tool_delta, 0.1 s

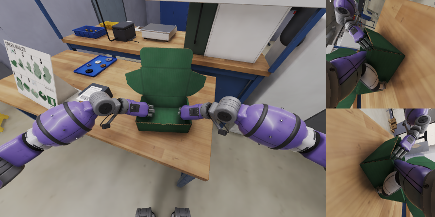R 116 452 332, 2 82 58, -100 2 0, 5, tips 14 34 125, 21 54 125, 4 53 125, -13 53 122. L -101 444 346, 3 81 59, -100 -3 9, 39, tips 15 -25 123, 21 -80 125, 4 -77 125, -12 -75 122. Base. Head 0 50. Camera 476, 0 77 64, 100 0 0

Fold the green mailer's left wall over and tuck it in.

R504498506501499500495t501512496i500494498m500496498r501499499 L499503501500500500481t501492499i500512499m500506500r500504500 B500500500
